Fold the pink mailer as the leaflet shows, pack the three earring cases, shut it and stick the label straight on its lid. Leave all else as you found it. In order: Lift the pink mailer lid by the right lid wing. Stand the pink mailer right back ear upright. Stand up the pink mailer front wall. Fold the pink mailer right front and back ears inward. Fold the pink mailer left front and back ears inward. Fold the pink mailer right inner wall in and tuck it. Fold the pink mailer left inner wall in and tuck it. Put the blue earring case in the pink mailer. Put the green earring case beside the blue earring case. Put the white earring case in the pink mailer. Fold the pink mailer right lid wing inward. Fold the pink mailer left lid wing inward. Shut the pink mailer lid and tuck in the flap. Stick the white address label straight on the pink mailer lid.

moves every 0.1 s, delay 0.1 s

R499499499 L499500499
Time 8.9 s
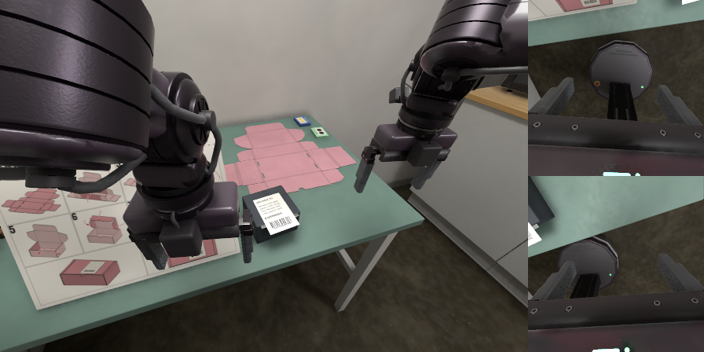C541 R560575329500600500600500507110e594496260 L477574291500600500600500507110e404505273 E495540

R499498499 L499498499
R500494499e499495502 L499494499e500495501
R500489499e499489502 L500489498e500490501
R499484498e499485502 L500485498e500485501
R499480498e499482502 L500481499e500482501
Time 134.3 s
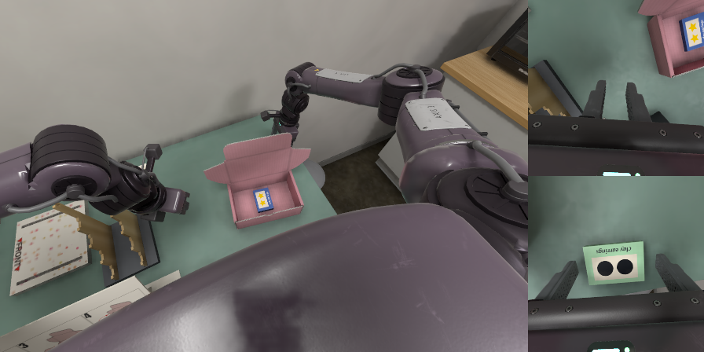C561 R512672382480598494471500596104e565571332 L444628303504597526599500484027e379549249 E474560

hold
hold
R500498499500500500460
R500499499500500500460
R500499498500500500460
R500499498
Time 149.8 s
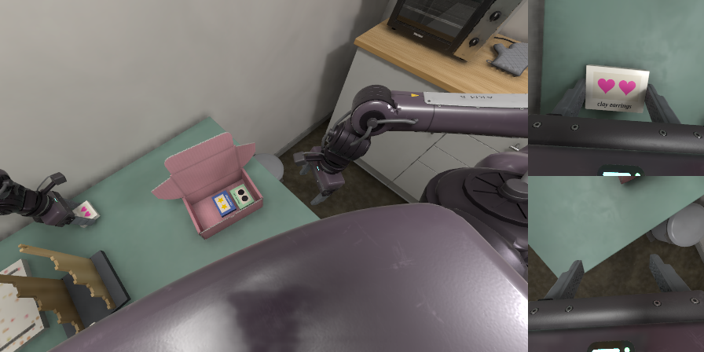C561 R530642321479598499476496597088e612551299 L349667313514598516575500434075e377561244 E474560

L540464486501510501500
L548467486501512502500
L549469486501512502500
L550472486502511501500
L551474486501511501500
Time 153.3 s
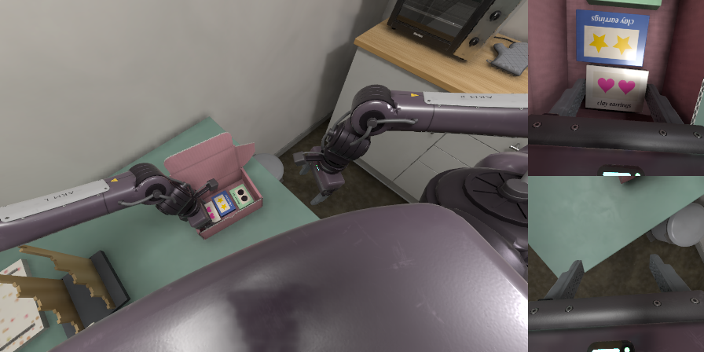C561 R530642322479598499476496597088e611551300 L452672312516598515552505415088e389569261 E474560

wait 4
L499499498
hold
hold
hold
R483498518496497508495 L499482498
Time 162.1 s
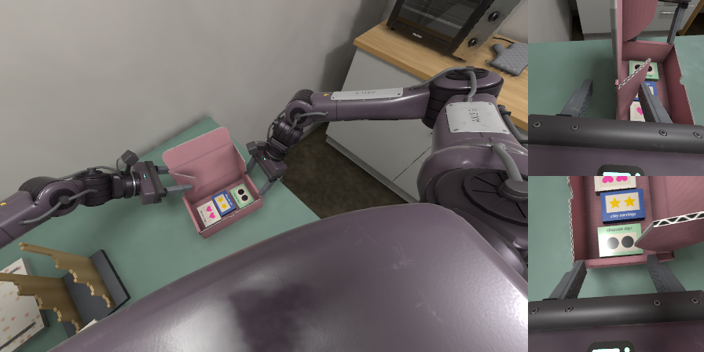C561 R489656333455585473449500586081e583566327 L440639330571556543552500414058e374567233 E474560

L500500501500500500462
hold
hold
hold
hold
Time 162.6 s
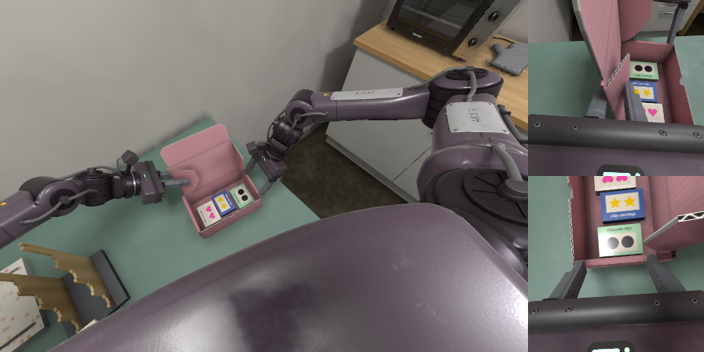C561 R489656333455585473449500586081e583566327 L441639330571556543551500414013e373567233 E474560

hold
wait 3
L499500500500500500537
hold
hold
hold
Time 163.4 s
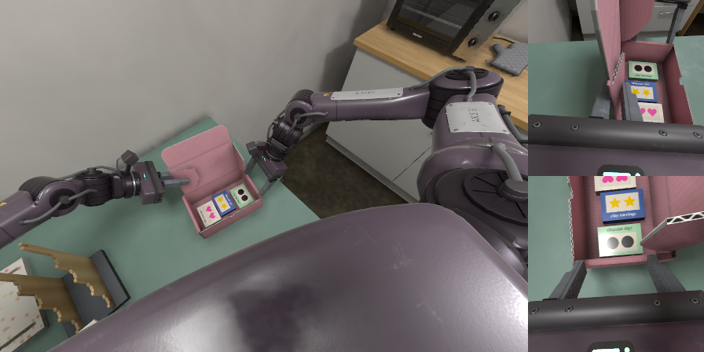C561 R489656333455585473449500586081e583566327 L440639330571556543551500414026e373567233 E474560

hold
hold
hold
hold
L500501497500499500510
L495502487
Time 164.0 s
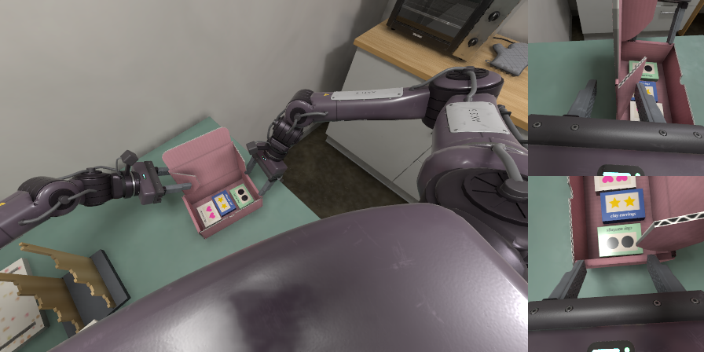C561 R489656333455585473448500586081e584566327 L440639329571556543552500414050e373567232 E474560

L489503477500500500500
L484504475
L484497480499500501490
L486477490497500505500
L490457498494500509466e495473496
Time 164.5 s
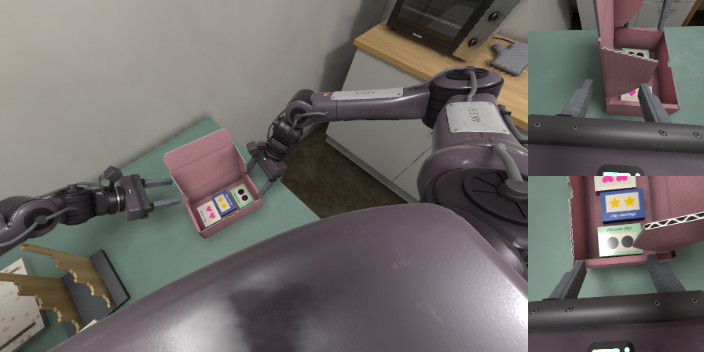C561 R490656334456585473448500586081e584566327 L433636319569559543552501415060e371562221 E474560

L494450503493500511500
L498450505493501511471
L501450507493501510500
L506452511493500510496
L517461517494500508500
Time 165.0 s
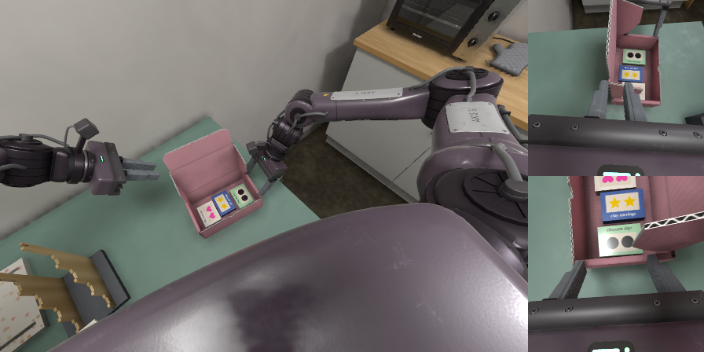C561 R489656334456585473448500586081e583566327 L432608322556576534552500415016e370549227 E474560

L529472524495500505500e511481544
L538486528496500503500
L542495530497500501500
L544498530497501500500
L543498530498500500500
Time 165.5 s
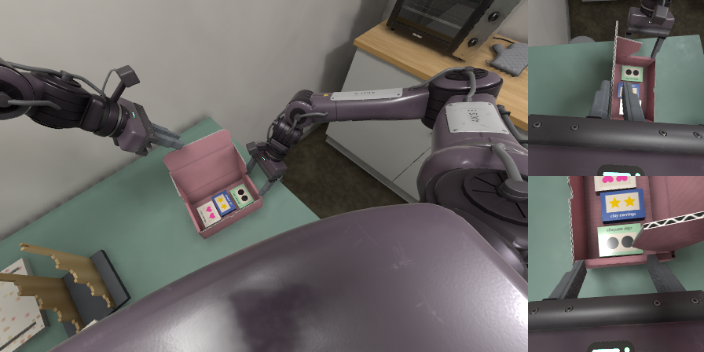C561 R489656333455585473448500586081e583566327 L452601336552581528551496414016e379543252 E474560

L544498530498500500500e530495543
L538498526e528494535
L521499515
hold
L498500499500500499500
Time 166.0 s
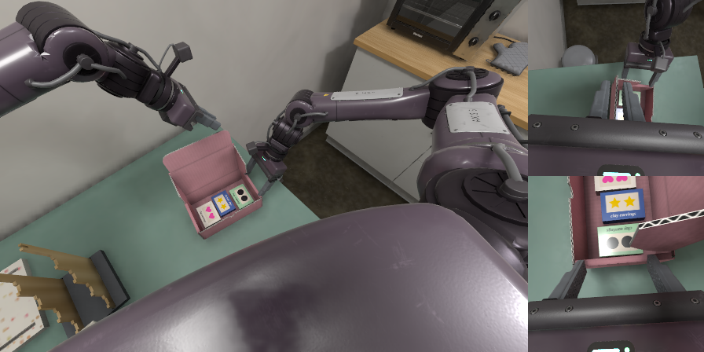C561 R489656333455585473448500586081e583566326 L468600346551582526551495414016e390541266 E474560

hold
L499500500
hold
hold
L499500501
L498501501
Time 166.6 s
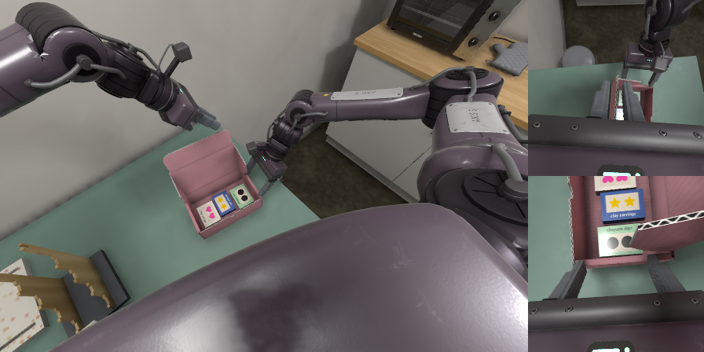C561 R489656333455585473448500586081e583566326 L468600347552581526551494414016e390542266 E474560

hold
hold
L501514497
L503528495501499501500
L502532496
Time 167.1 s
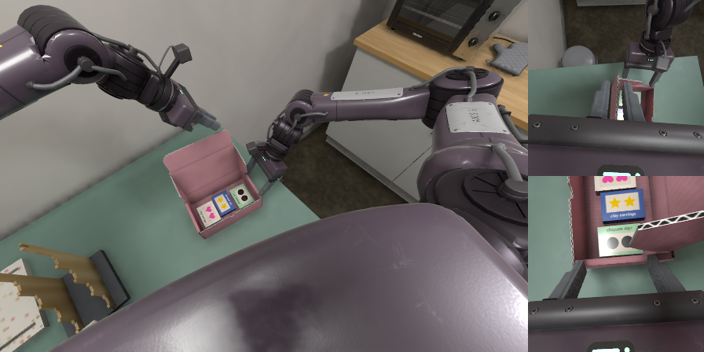C561 R489656333455585473448500586081e583566326 L468604346552582526552494414016e389545266 E474560

L501528498502500501500
L499518500509500505500
L498507501517500510500e493499492
L498501502521500513500e494495493
L498501502521500513500
